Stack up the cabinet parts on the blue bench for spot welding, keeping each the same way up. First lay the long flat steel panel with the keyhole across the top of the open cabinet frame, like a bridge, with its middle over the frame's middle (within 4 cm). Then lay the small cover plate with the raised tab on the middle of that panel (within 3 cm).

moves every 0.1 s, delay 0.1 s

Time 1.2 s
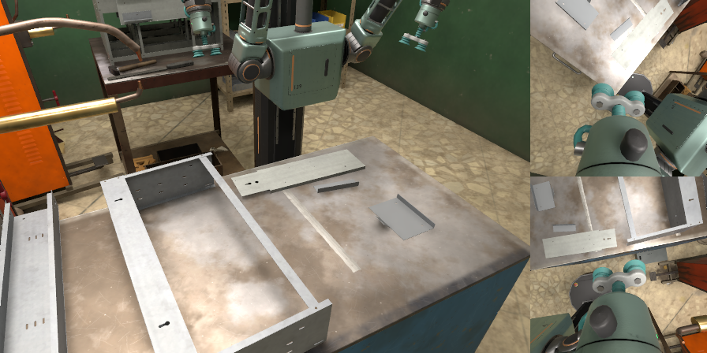C536 R460586506516590460411496454040e497538583 L600585520466593485423482562040e617548610

hold
R501501499
R503503496500497501500
R508508492499493502500e500500497 L500500500
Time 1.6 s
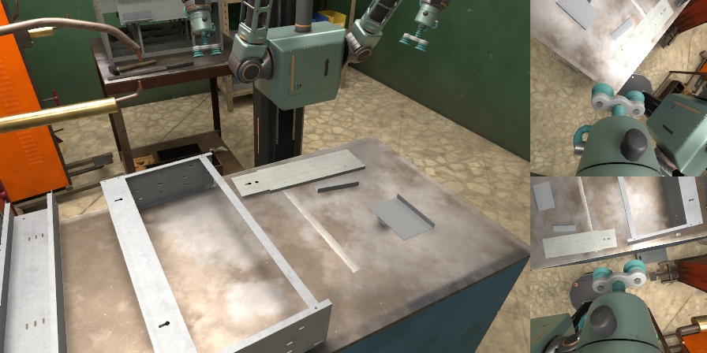C536 R460586506516590460411496454040e497538583 L600585520466593485423482562040e617548610

R514514486499489503500e499500496
R520520482498484504500e500501493
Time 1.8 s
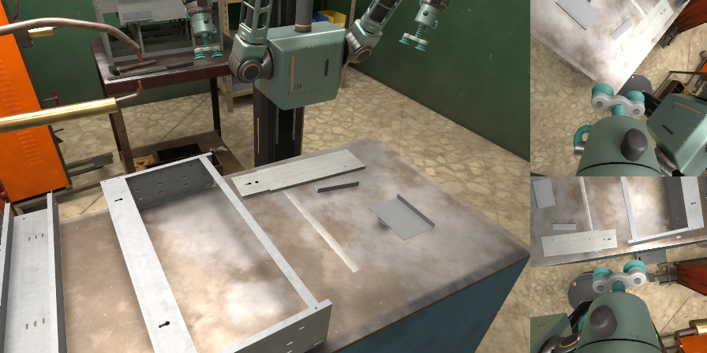C536 R461588504517590461414494450040e497538582 L600585520466593485423482562040e617548610

R525526478497480505500e500502490
R531531476497476507500e500502489
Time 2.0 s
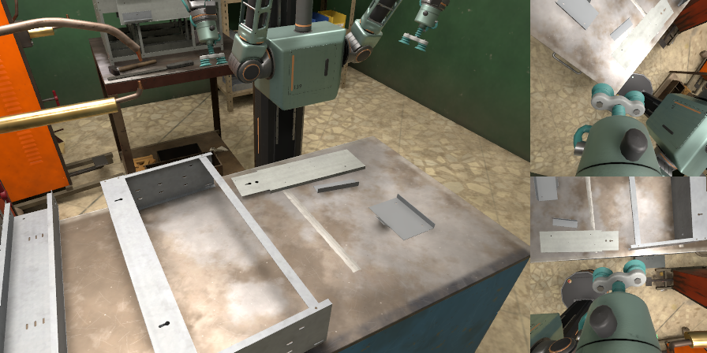C536 R465592501519591462420491440040e497538581 L600585520466593485423482562040e617548610

R537537477496472508500e501503488
R542541479495469509500e502503487
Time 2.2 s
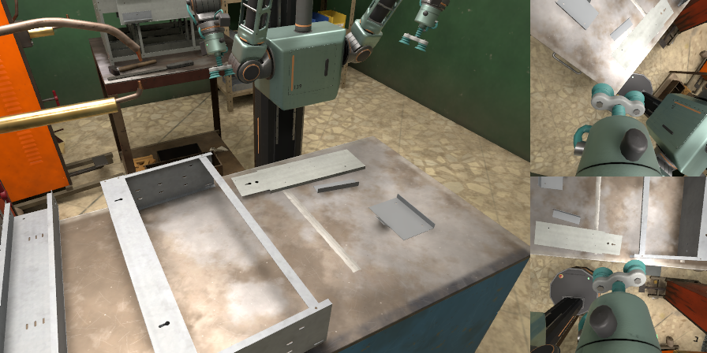C536 R472599495521591463432486428040e497538578 L600585520466593485423482562040e617548610

R546546482494466511500e502504486
R550548487494463512500e502504486
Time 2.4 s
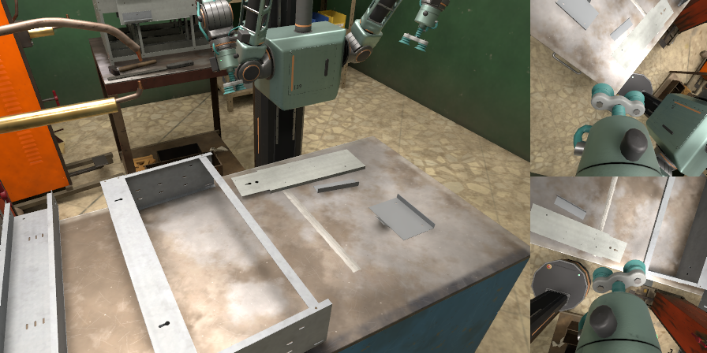C536 R480607490523591466451480415040e497539575 L600585520466593485423482562040e617548610

R553550494493460513500e502505485
R553550500492458513500e502504486
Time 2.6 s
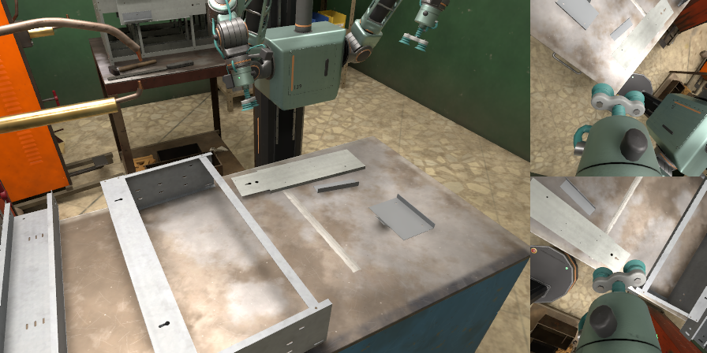C536 R491618487524592468478473406040e497540572 L600585520466593485423482562040e617548610

R553549507491457514500e502505486
R552546513491456514500e502505487
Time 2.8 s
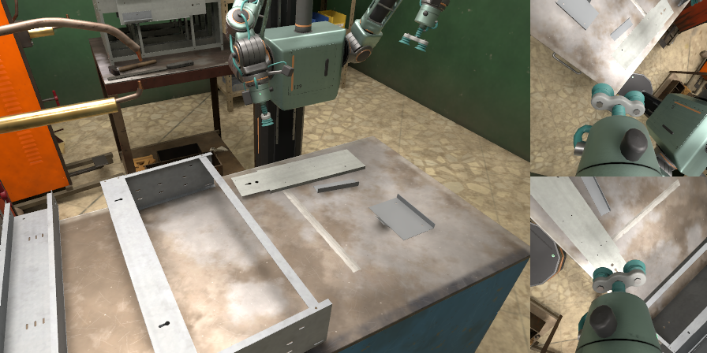C536 R502628487524593471510468406040e498541568 L600585520466593485423482562040e617548610

R550541519490456514500e502505488
R546536523490456514500e501504489
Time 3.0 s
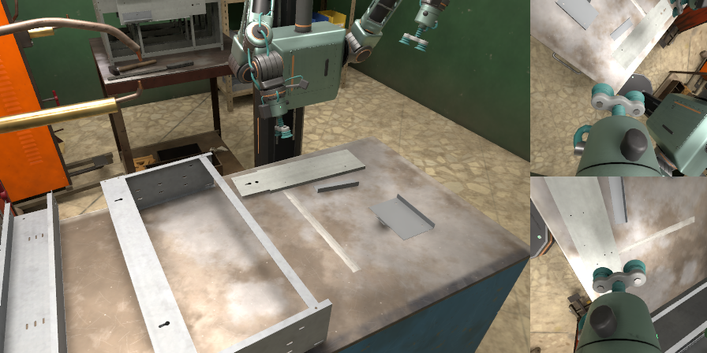C536 R513638489523593472543465417040e498542565 L600585520466593485423482562040e617548610

R541530525490457513500e501504490
R536525526490459512500e501504491
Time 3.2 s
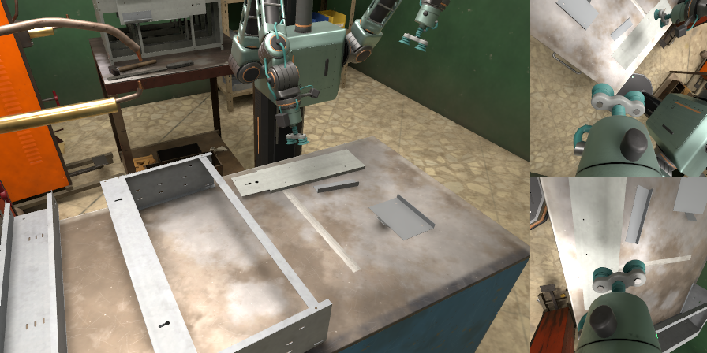C536 R523646493522594473570465438040e499543563 L600585520466593485423482562040e617548610

R532520526490462511500e500503492
R528515524490466510500e500503493
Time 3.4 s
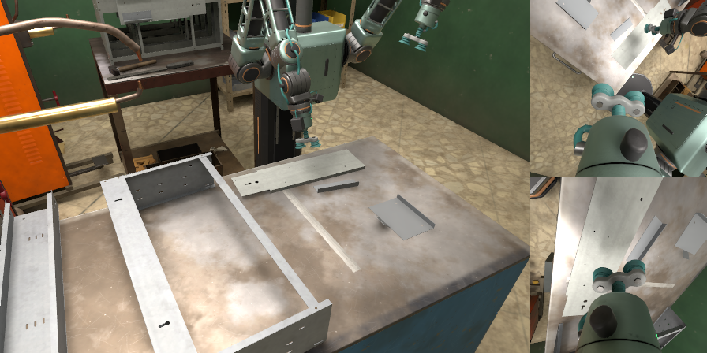C536 R531652499522594473588469465040e499544561 L600585520466593485423482562040e617548610

R523511521491470508500e500503494
R518507518493475507500e500502495
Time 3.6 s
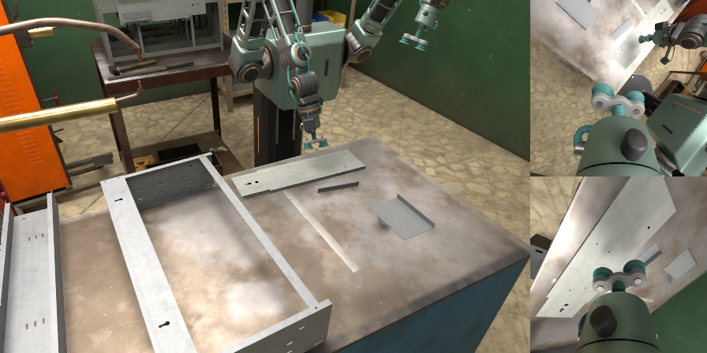C536 R537655504522593471596475491040e499545559 L600585520466593485423482562040e617548610

R514504514494481505500e500501496
R509503510496487503500e500501497
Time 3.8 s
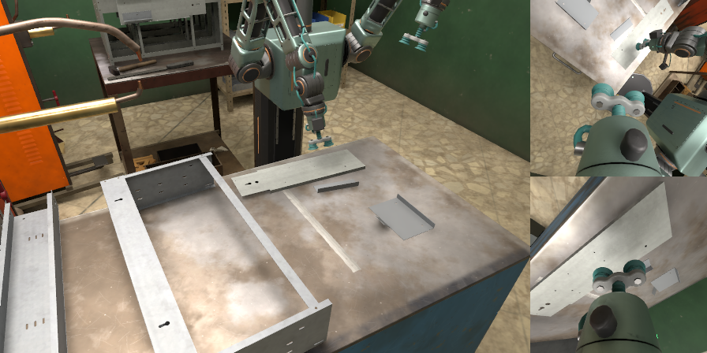C536 R541657508522593471597480511040e499545558 L600585520466593485423482562040e617548610

R505502505498493502500e499501498
hold
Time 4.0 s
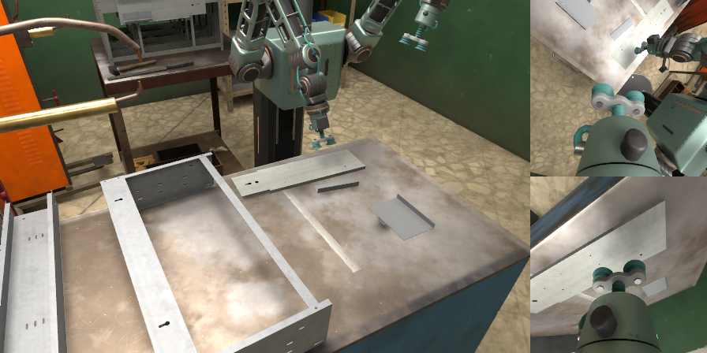C536 R544658510523592470596483522040e500546558 L600585520466593485424482562040e617548610

hold
R500501500501500500460
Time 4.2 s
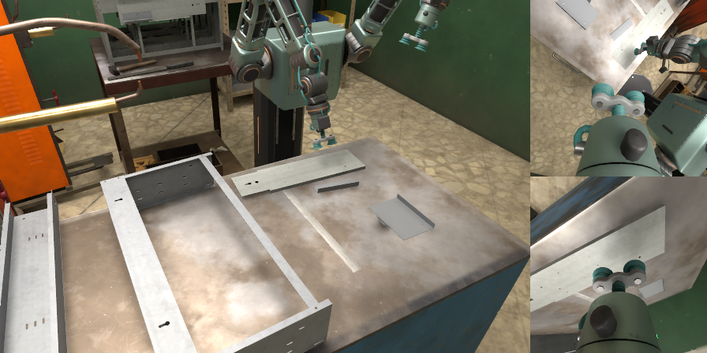C536 R544658510523593470596485524040e499546558 L600585520466593485423482562040e617548610

R502508499503500504500
R504516497505500508500
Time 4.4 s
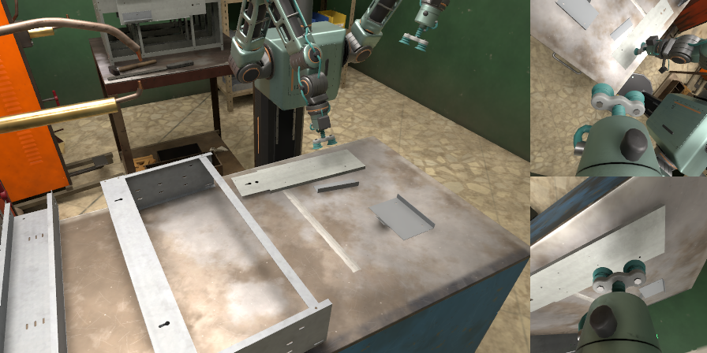C536 R544658510523593470596484524040e499546557 L600585520466593485423482562040e617548610

R505522496506501511500
R504524497507501512500
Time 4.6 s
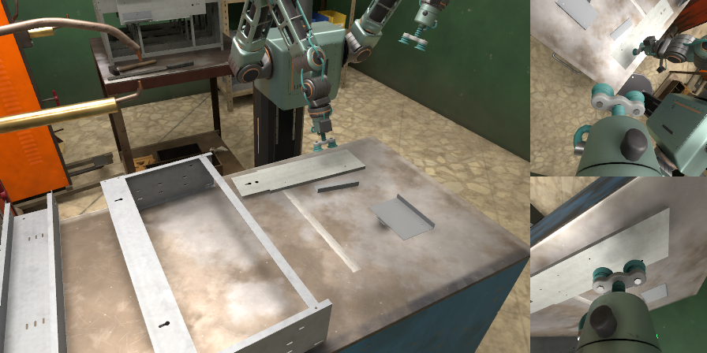C536 R545661510517595473597489523000e503548555 L599585520466593485423482562040e617548610

R502521498506501510500
R501517499505501507500
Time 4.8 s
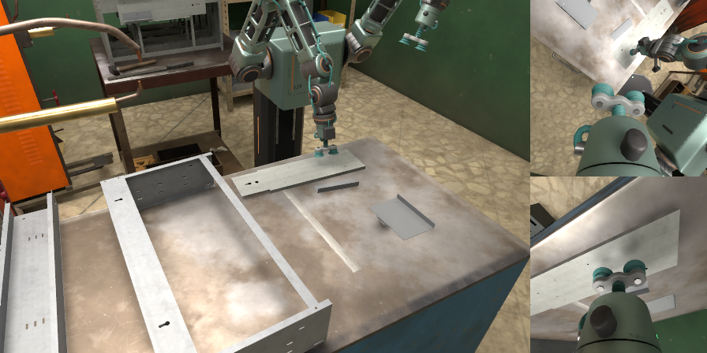C536 R546666509509597478597496522000e509552553 L600585520466593485423482562040e617548610

R500514500503500504500
R500512500
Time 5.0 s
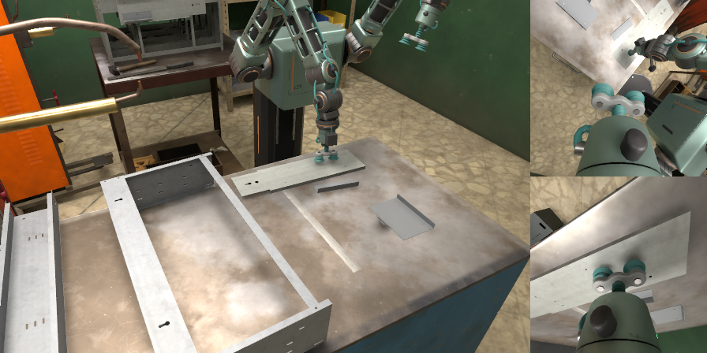C536 R546670508503598482598501521000e513554550 L600585520466593485423482562040e617548610

R500507500
hold
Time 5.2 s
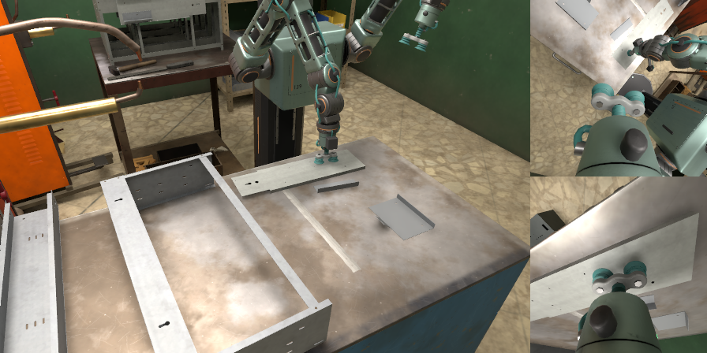C536 R546673508502599483598502522000e515556549 L600585520466593485423482562040e617548610

R500497500
R500491500
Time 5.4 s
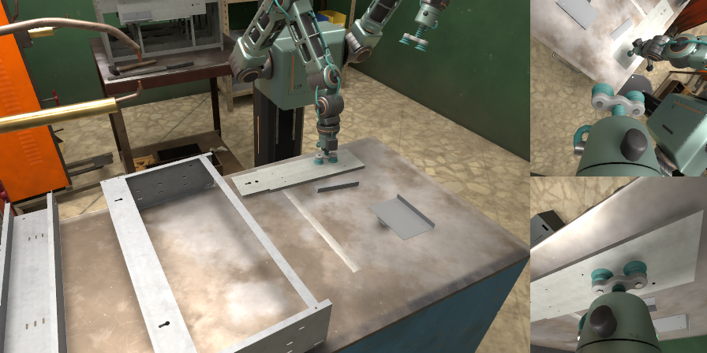C536 R546673508502599483598502522000e515557549 L600585520466593485423482562040e617548610

R500480500
R500472500
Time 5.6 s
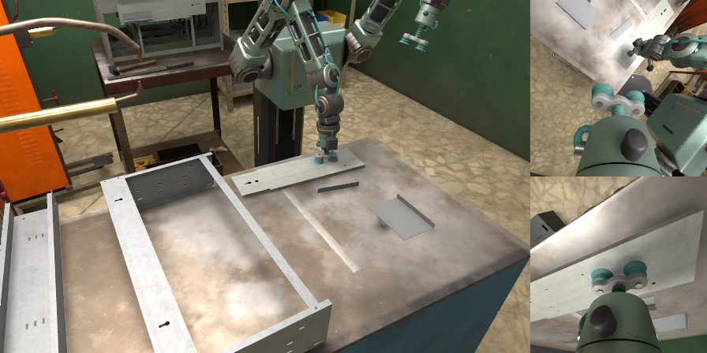C536 R546672508502599484598502522000e514556549 L600585520466593485423482562040e617548610

R500468500498500501500
R500472500
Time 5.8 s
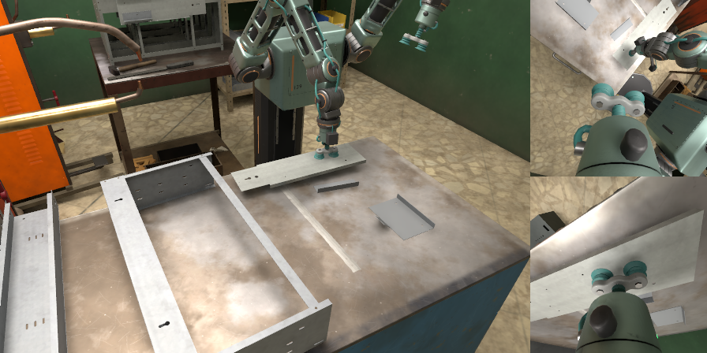C536 R546666508503599484598501522000e511553552 L600585520466593485424482562040e617548610

R500483500
hold
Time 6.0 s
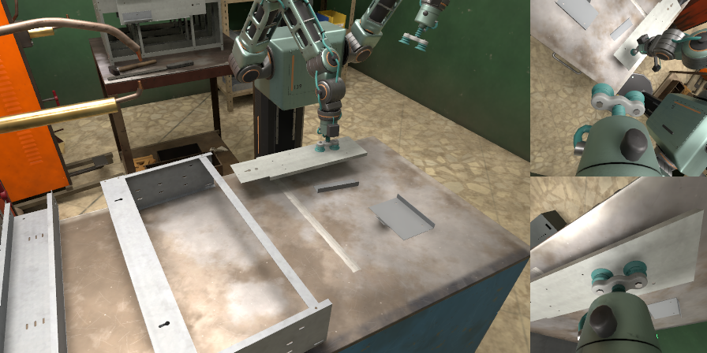C536 R546660509502599484598501522000e509550555 L600585520466593485424482562040e617548610

R500499499
hold
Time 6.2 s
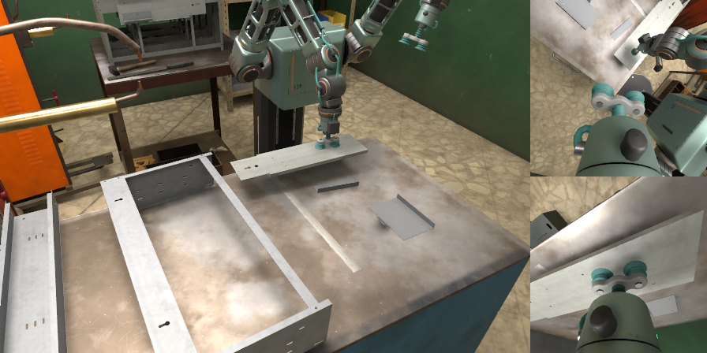C536 R546659509502599484598501522000e509549556 L600585520466593485423482562040e617548610

R500497500498500501500
R499489497
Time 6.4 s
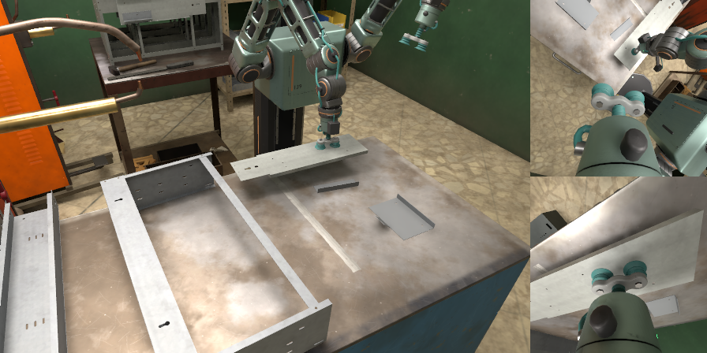C536 R546659508502599484598501522000e509549556 L600585520466593485423482562040e617548610

R499480492497500501500
R497470487
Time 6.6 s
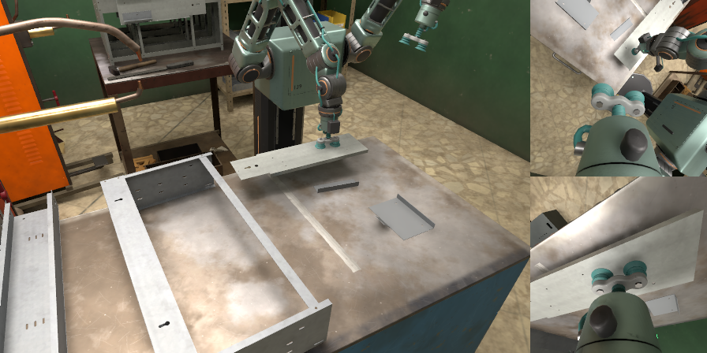C536 R546657508502599484598502522000e508549557 L600585520466593485424482562040e617548610

R496463482
R493463479499499501500
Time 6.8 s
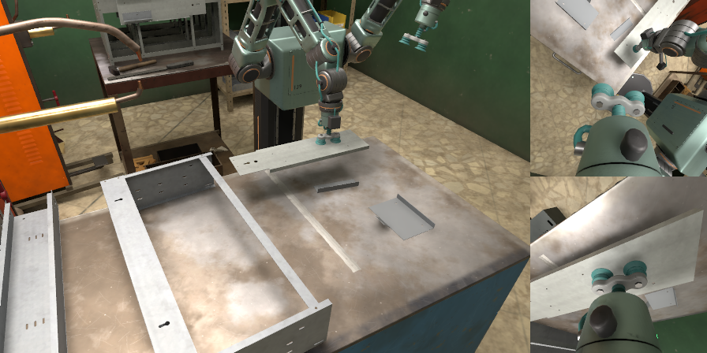C536 R545651505502598483598502522000e506547559 L600585520466593485424482562040e617548610

R490467477
R487473475499499501500
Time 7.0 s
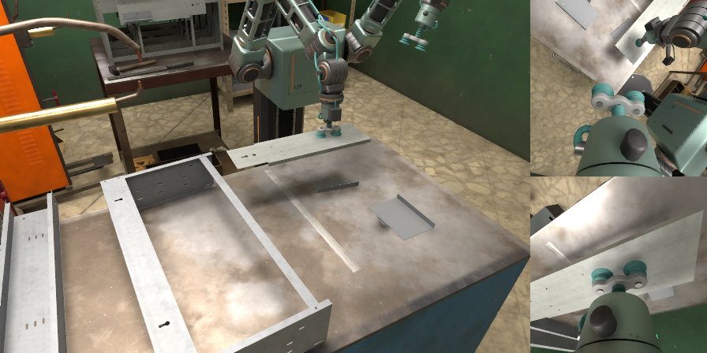C536 R544643501502598483597502522000e503546560 L600585520466593485424482562040e617548610

R485477473498499501500
R481482471
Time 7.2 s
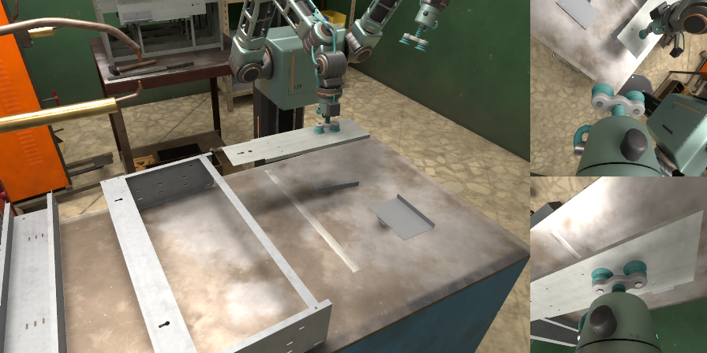C536 R541637496502599483597502523000e501545560 L600585520466593485423482562040e617548610

R478486468498499501500
R474491465
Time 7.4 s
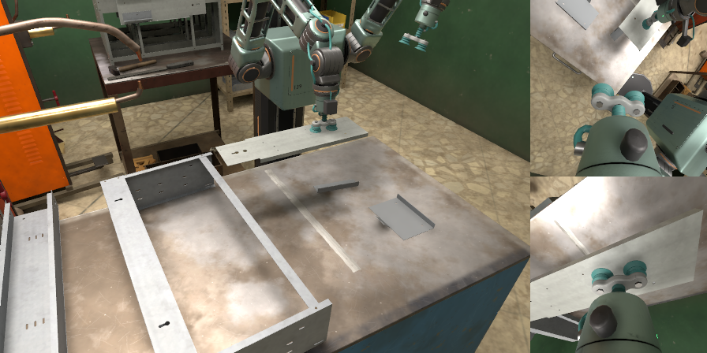C536 R537633490502599483597502524000e499545559 L600585520466593485423482562040e617548610

R470495462498499501500
R467498460
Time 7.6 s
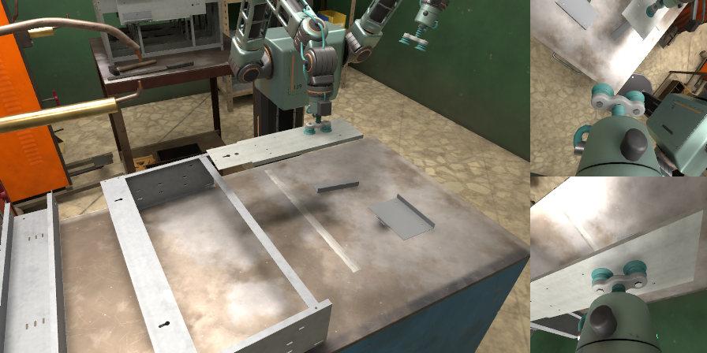C536 R532631482502599483597502525000e497546555 L600585520466593485423482562040e617548610

R466499458498499501500
R465499457
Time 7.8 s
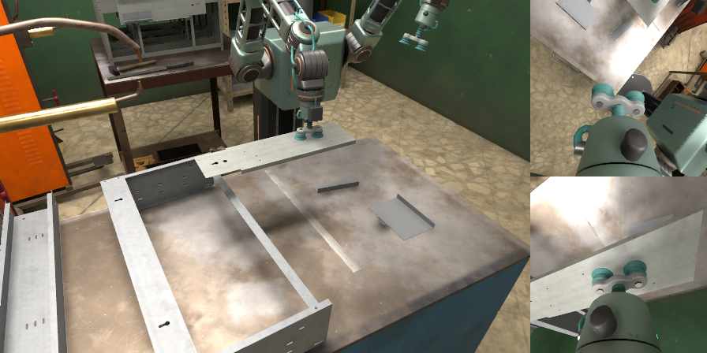C536 R525631474503599483597502526000e495549551 L600585520466593485423482562040e617548610

R464499457498499501500
R465499458
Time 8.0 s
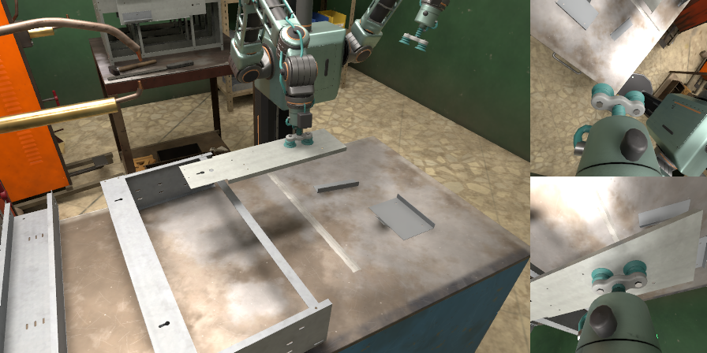C536 R518631465503599484596502527000e493552545 L600585520466593485423482562040e617548610

R465499458498499501500
R465499457
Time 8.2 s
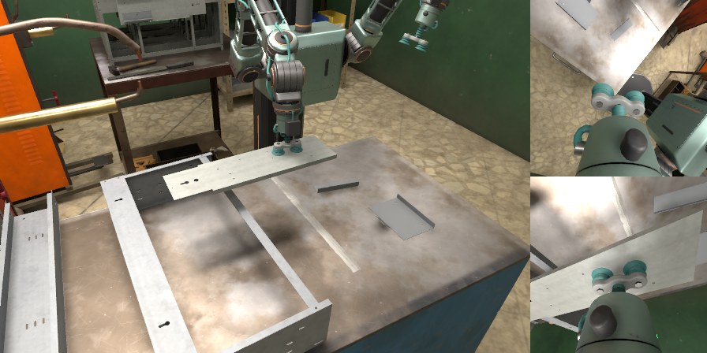C536 R510631456503599484596502528000e491556539 L600585520466593485423482562040e617548610

R465500457497499501500
R466501457
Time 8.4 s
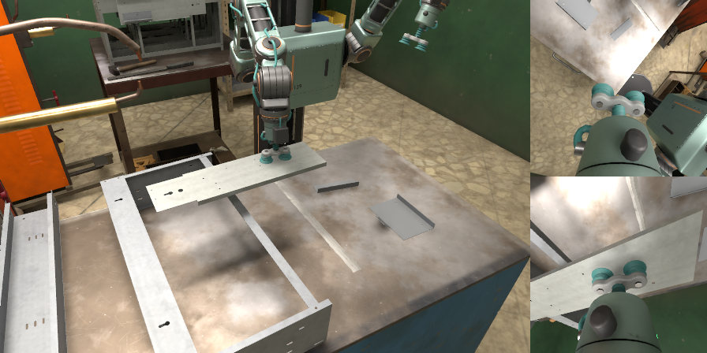C536 R502631447503599484596502529000e488561533 L600585520466593485423482562040e617548611

R467503459
R470507463498500501500
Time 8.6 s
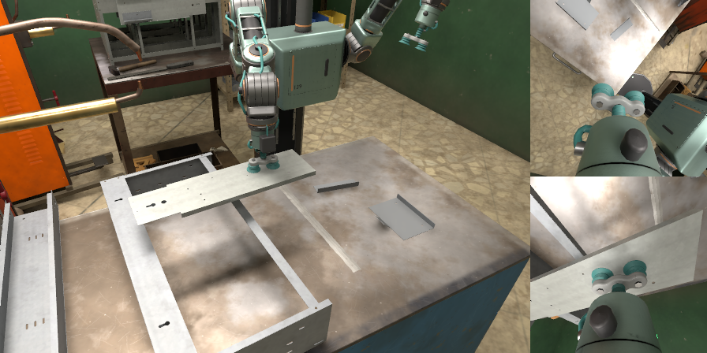C536 R495631438503599484595502530000e486567527 L600585520466593485423482562040e617548610

R475512469498499501500
R482517477
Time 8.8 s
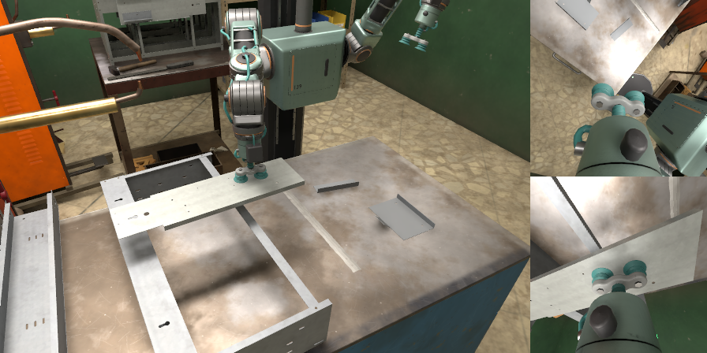C536 R488633430503599484595502530000e483576520 L600585520466593485423482562040e617548611

R488519484
R494518491
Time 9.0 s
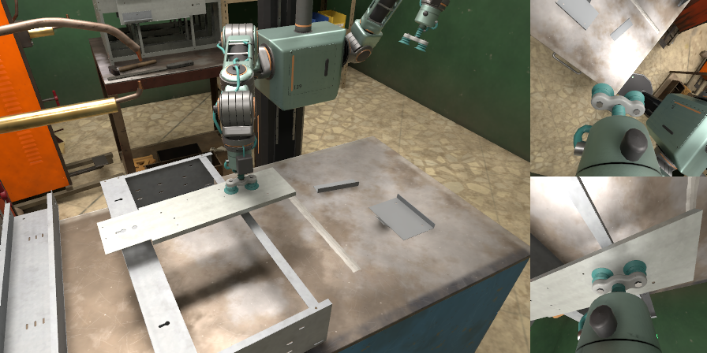C536 R484636425503599484595502531000e481583516 L600585520466593485423482562040e617548610

R498515496
R500512499
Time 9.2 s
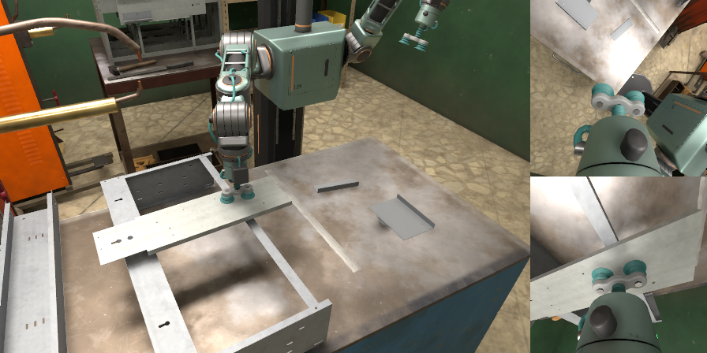C536 R482641422503599483595502531000e480587514 L600585520466593485423482562040e617548610

R500508500
R500504500499500500500
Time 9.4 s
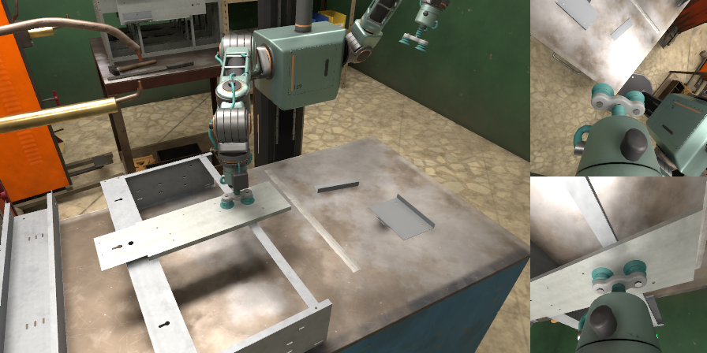C536 R482644422503598483595503531000e480588513 L600585520466593485423482562040e617548610

R500504500
hold
